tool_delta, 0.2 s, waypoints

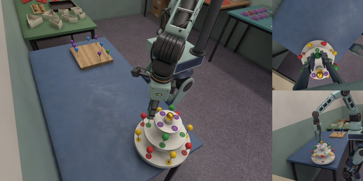R 93 499 396, -3 100 4, 11 -4 99, 24. Base. Camera 701, 5 70 71, 100 -7 0

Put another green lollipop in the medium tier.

R500500509501499500496 B500500500
